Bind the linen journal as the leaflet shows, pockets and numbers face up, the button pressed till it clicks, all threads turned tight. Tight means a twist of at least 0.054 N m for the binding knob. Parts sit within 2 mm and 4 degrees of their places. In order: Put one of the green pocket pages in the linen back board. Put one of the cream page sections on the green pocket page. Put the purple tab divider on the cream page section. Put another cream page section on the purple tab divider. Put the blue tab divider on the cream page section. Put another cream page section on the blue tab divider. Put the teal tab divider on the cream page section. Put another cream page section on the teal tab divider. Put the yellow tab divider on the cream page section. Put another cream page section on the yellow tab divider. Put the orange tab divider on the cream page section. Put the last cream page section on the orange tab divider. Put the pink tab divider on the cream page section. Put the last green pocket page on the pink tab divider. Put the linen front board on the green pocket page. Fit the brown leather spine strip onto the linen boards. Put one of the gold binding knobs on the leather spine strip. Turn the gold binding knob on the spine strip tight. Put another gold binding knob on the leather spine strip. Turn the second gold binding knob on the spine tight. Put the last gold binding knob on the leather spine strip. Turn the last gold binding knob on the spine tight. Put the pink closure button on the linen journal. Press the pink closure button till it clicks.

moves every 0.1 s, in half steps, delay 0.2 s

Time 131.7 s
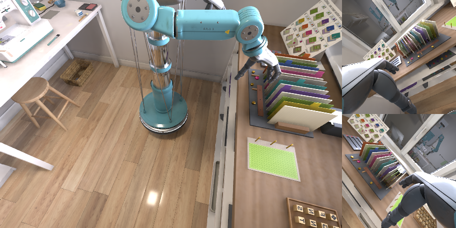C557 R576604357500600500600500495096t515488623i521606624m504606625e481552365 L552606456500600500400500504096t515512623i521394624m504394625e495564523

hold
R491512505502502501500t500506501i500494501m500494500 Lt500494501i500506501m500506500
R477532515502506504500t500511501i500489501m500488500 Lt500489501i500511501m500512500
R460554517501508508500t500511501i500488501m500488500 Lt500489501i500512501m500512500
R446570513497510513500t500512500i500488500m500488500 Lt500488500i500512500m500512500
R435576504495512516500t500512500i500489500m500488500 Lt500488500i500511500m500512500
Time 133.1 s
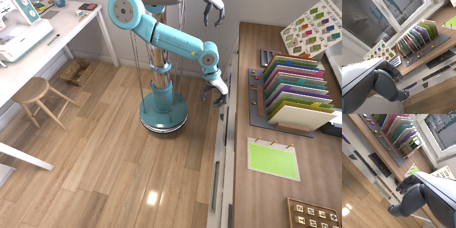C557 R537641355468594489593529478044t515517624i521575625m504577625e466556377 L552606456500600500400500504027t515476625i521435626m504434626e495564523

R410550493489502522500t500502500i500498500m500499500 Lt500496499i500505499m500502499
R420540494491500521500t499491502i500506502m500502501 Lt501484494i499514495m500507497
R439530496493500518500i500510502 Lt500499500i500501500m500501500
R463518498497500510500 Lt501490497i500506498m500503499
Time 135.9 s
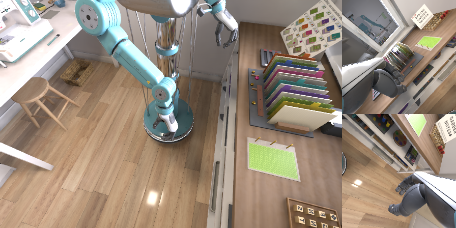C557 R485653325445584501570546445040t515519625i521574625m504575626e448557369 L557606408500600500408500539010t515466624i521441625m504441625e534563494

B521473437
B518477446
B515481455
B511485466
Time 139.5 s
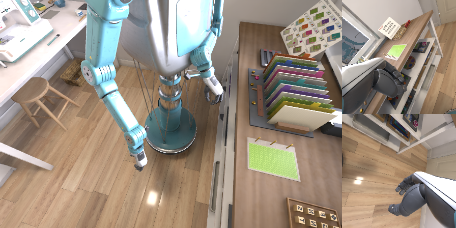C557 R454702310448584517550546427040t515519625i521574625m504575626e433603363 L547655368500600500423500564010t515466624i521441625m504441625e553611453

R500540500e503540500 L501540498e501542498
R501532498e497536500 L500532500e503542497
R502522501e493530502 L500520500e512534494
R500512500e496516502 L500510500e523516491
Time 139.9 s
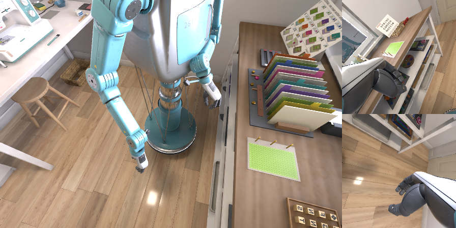C557 R454709310448584517550546427040t515519625i521574625m504575626e433610363 L547662368500600500423500564010t515466624i521441625m504441625e553618453

Le519502492
hold
hold
hold
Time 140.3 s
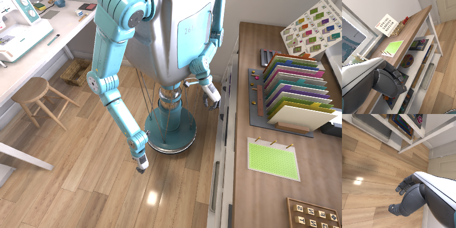C557 R454711310448584517550546427040t515519625i521574625m504575626e432614363 L547664368500600500423500564010t515466624i521441625m504441625e557622452

hold
L503502503502500501500
L508506506504502501500
L517510511507506504500e504500511
L525514517512510507500e502500520
L531518525515512510500e503500525
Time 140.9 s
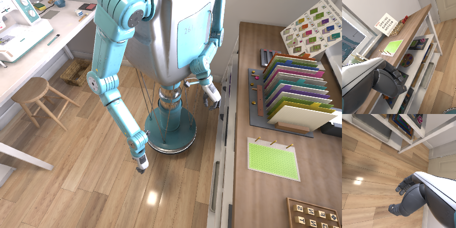C557 R454712310448584517550546427040t515519625i521574625m504575626e432614363 L548665368500600501424499565010t515466624i521441625m504441625e557622452

L540518530517516511500e504500529
L551518536515520513500e508498535
L558516542513522513500e510496542
L566512549511526512500e510496547
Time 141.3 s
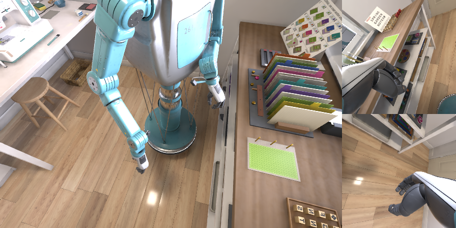C557 R454712310448584517550546427040t515519625i521574625m504575626e432614363 L555668374493599512431486571010t515466624i521441625m504441625e558622457

L575506554507528511500e511494550
L584496555501530508500e510490554
L594486559495532503500e510486557
L602476562490534497500e512484559
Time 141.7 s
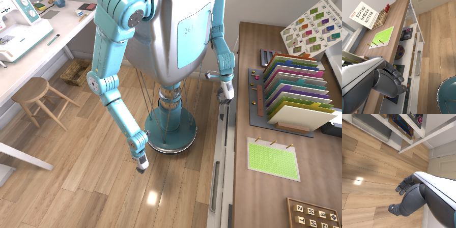C557 R454712310448584517550546427040t515519625i521574625m504575626e432614363 L571670386487597522450474582010t515466624i521441625m504441625e561620470

L607466564486534489500e513480560
L612454565484534482500e513478560
L613440564483534473500e513474557
L613428564482534465500e511472556
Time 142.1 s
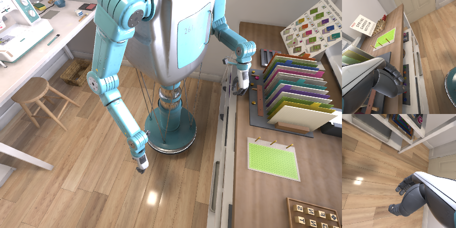C557 R454712310448584517550546427040t515519625i521574625m504575626e432614363 L591665398494598517468482593010t515466624i521441625m504441625e563617480

L609416563482534459500e510470554
L601406559484532456500e511468550
L592400555488530451500e512468546
L582398549489528450500e510468542
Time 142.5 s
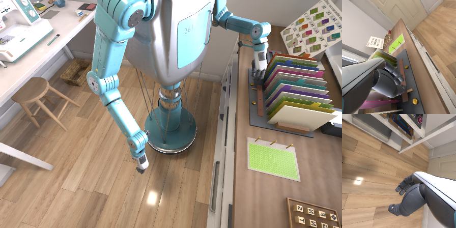C557 R454712310448584517550546427040t515519625i521574625m504575626e432614363 L619647413525597499494502600010t515466624i521441625m504441625e566609495

L570400544491524451500e508470538
L556404538494520454500e507472532
L543412530496518458500e507476526
L534422522498516465500e506480521
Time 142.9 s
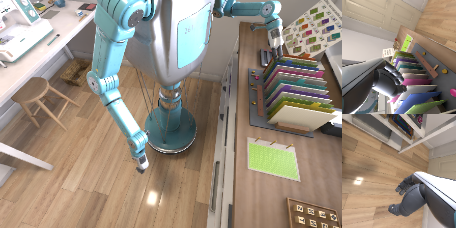C557 R454712310448584517550546427040t515519625i521574625m504575626e432614363 L635627421553584485514508599010t515466624i521441625m504441625e568604501

L525440517498512470500e504484514
L517456511499508479500
L509474508500504487500
L503488503
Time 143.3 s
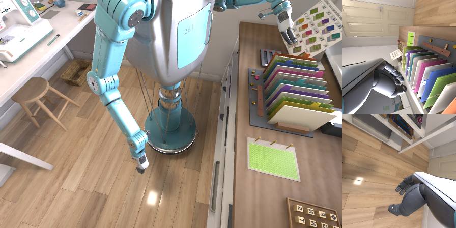C557 R454712310448584517550546427040t515519625i521574625m504575626e432614363 L644608427572564475528505596010t515466624i521441625m504441625e570599507

hold
hold
hold
hold
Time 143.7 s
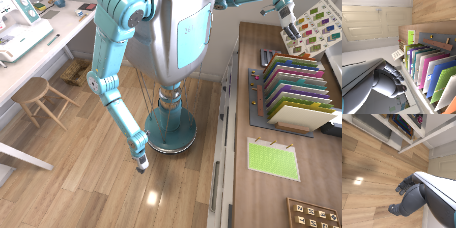C557 R454712310448584517550546427040t515519625i521574625m504575626e432614363 L645605427574562475530503595010t515466624i521441625m504441625e570598507

hold
L502502501
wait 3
L497520500
L496542502
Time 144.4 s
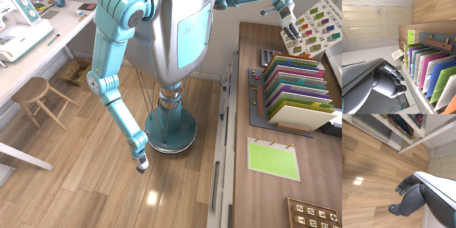C557 R454712310448584517550546427040t515519625i521574625m504575626e432614363 L645605427574562475529503595010t515466624i521441625m504441625e570598507

L496562502
L496576502500500497500
L500582500
L503578500
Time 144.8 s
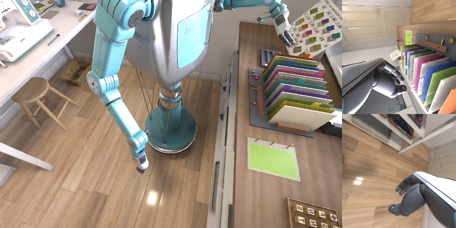C557 R454712310448584517550546427040t515519625i521574625m504575626e432614363 L644618428575561475530503595010t515466624i521441625m504441625e564601506

L503564500
L501546498
L501524498
Le498506493
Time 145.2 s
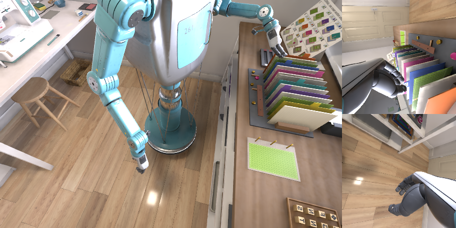C557 R454712310448584517550546427040t515519625i521574625m504575626e432614363 L645632427575561475530503595010t515466624i521441625m504441625e561604504

hold
hold
L499514507502498501500
L498530512
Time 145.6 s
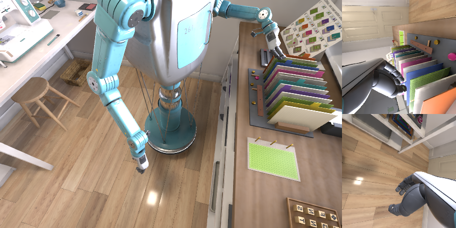C557 R454712310448584517550546427040t515519625i521574625m504575626e432614363 L645633427575561475530503595010t515466624i521441625m504441625e560605503

L498534509501498498500
L499528504
L499524502
L499522502
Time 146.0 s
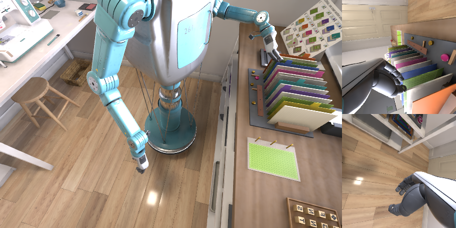C557 R454712310448584517550546427040t515519625i521574625m504575626e432614363 L645639429576561476528502596010t515466624i521441625m504441625e558606503

L500514500
hold
Lt500496500i500504500m500504500
hold
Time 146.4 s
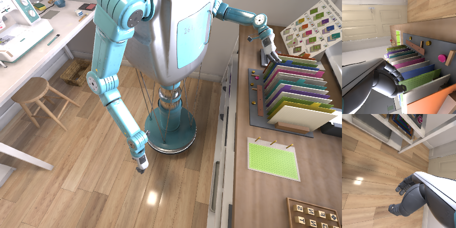C557 R454712310448584517550546427040t515519625i521574625m504575626e432614363 L644641429576560476528503596009t515465624i521441625m504441625e558606502

Lt500496500i500505500m501504500
Lt500496500i500505500m501505500
Lt500496500i500505500
R500500500 Lt501496499i500503499m500500499
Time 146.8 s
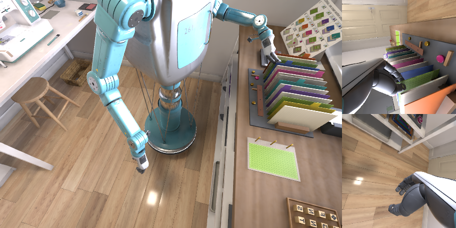C557 R454712310448584517550546427040t515519625i521574625m504575626e432614363 L645642429576561476528502596000t515461624i521446626m504446625e558606502

Lt502486495i499508496m500502498
Lt503477489i499513493m500506496
Lt503476488i499515492m500507496
Lt503477489i498516492m501509496
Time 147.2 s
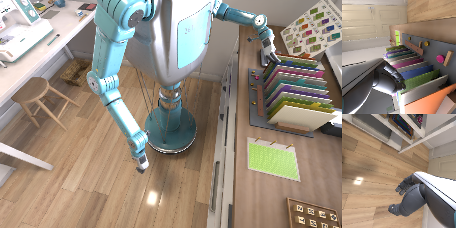C557 R454712310448584517550546427040t515519625i521574625m504575626e432614363 L644642429576561476528502596000t515459624i521447625m504447625e558606502

Li497516493
hold
hold
L499484502502498501500
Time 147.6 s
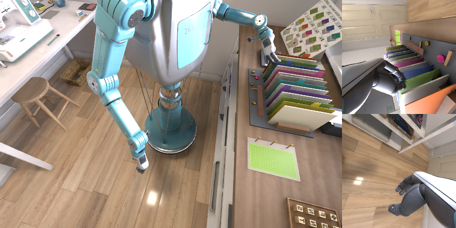C557 R454712310448584517550546427040t515519625i521574625m504575626e432614363 L645642429576561476528502596000t517459624i527449625m505448624e558606502

L499462502503496500500
L500434500504496498500e506494505
L498416499506496499500i492516492m499507496e512494504
L501406498
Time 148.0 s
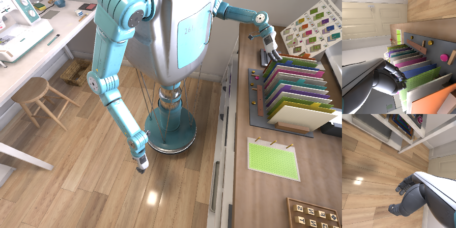C557 R454712310448584517550546427040t515519625i521574625m504575626e432614363 L644637429576561479526501597000t518459624i528449625m505448625e558606503

L501402498501498498500
L500400500i500516493
L500400500
L501400498e547474505
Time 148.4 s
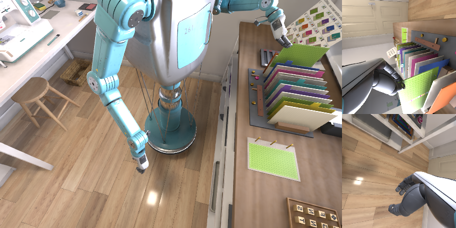C557 R454712310448584517550546427040t515519625i521574625m504575626e432614363 L644616429577561482524499597000t515459623i517448625m504448624e562603505

L498402499e550472502
L490404502e546468507
L481410505e539468509
L478428505500500500500e529474506
